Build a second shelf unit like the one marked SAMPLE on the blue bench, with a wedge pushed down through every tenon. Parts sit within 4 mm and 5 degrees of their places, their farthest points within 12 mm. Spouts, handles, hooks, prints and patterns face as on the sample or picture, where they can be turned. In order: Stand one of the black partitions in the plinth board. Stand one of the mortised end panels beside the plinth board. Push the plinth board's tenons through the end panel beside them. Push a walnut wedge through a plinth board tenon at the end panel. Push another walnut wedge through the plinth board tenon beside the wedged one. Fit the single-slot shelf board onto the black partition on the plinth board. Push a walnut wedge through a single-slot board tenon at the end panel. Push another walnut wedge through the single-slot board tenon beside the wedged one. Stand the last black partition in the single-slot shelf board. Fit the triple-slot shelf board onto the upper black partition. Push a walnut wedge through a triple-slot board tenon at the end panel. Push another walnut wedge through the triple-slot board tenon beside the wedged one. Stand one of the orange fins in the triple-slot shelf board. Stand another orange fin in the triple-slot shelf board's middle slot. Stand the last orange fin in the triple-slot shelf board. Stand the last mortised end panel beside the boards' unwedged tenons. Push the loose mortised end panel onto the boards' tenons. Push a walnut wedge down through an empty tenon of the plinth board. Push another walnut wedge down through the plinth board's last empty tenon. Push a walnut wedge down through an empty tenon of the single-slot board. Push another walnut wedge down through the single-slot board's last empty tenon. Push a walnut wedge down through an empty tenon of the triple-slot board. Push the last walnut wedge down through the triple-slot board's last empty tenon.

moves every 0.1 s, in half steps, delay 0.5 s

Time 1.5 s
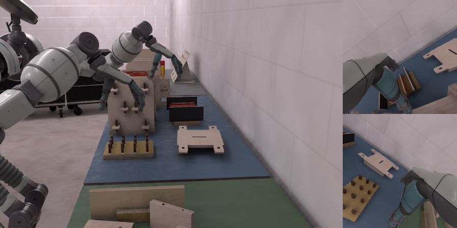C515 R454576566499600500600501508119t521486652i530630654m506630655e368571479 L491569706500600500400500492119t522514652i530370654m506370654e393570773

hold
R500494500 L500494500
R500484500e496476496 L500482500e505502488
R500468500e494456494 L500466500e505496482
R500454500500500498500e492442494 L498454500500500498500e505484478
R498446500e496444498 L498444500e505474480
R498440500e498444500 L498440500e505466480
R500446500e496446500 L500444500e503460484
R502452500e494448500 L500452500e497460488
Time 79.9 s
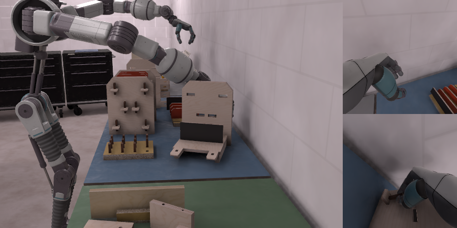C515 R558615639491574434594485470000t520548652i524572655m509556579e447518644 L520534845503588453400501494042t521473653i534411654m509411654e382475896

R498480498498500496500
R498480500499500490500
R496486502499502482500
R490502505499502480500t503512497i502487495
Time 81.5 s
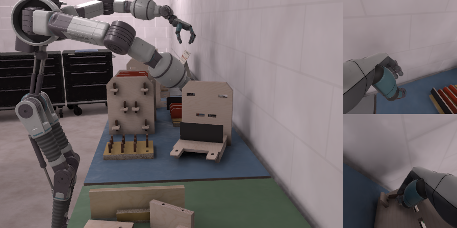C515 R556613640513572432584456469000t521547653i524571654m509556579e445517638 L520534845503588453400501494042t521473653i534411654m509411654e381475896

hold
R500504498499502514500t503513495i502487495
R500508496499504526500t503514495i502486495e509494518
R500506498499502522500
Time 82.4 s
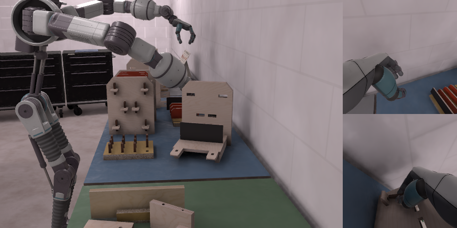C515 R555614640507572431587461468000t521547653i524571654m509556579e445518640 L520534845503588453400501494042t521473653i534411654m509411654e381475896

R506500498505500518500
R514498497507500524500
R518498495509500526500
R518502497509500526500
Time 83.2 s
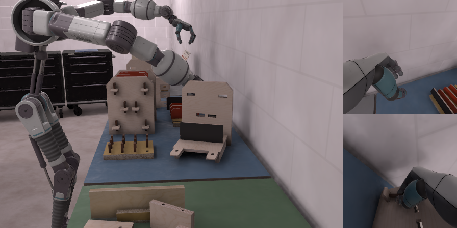C515 R555615640496574433591475467000t522547653i524571654m509556579e446517641 L520534845503588453400501494042t521473653i534411654m509411654e381475896

R502510496
R500506496500500500500
R498504496e500492496
Rt506514496
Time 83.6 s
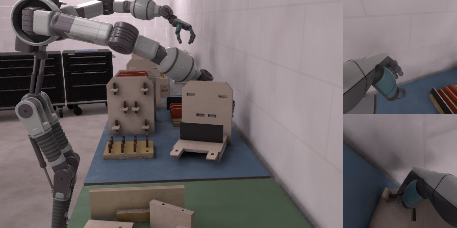C515 R558614639483575436594492466000t521547653i524571654m509556579e448519647 L520534845504588453400501494042t521473653i534411654m509411654e381474896

hold
hold
R498510498500506494500t505516495i503483494
R498516498501512490500t505518494i503481493
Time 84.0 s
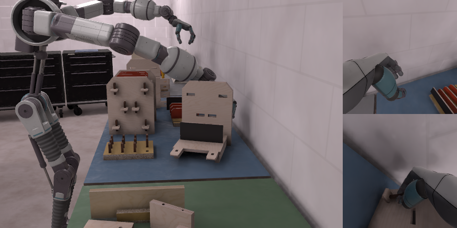C515 R559615640481576438594496466000t520547652i524571654m509556579e448519648 L520535845503588453400500494042t521473653i534411654m509411654e382475896

R498520498500510492500t506518494
R498522498
R498514496i503480492
R500496494
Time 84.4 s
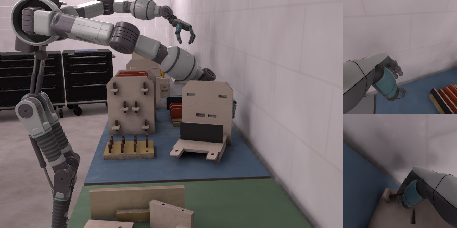C515 R559615640481576437594496466000t521547653i524571654m509556579e448518648 L520534845503588453400500494042t521473653i534411654m509411654e381475896

R500486494
hold
hold
Rt501519493i503482493
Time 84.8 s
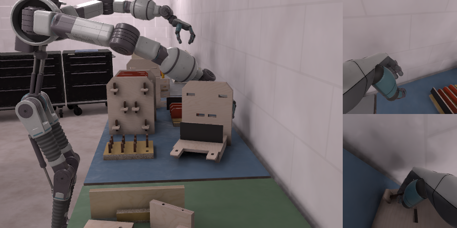C515 R558616640481577439592492461000t521548653i524571654m509556579e449520650 L520534845503588453400501494042t521473653i534411654m509411654e382475896

hold
hold
hold
R500504498
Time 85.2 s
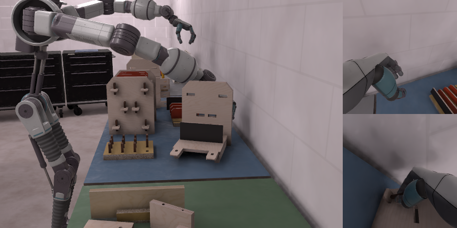C515 R558616639481577439592492461000t524547653i524570654m509556579e448520649 L521534844503588453400501494042t521473653i534411654m509411654e381474896

R498506500
hold
hold
hold
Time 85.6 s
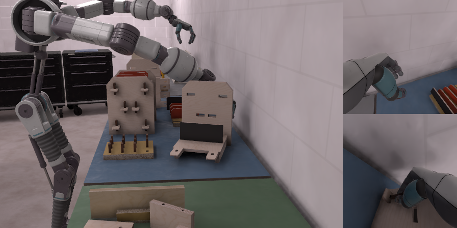C515 R558615639481577439592491461000t523547653i524570654m509556579e448520649 L520534845503588453400501494042t521473653i534411654m509411654e381474896

R500488500
R500478500500500498500
R498480500498500492500
R494494500497500486500
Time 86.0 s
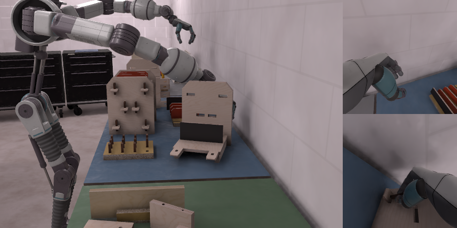C515 R558616639481577439592491461000t523547653i524570654m509556579e448520649 L520534845503588453400501494042t521473653i534411654m509411654e381474896

R492504502495500484500
R496504502495500482500e499494488
R496504502495498484500
R494506502495498484500
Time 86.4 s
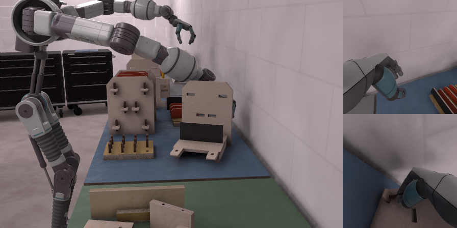C515 R559614639482577439592491461000t523547653i524570654m509556579e448518648 L521534845503588453400501494042t521473653i534411654m509411654e381474896

R494504502495500482500
R494504502495500482500
R492506502495500484500
R494506504497498484500
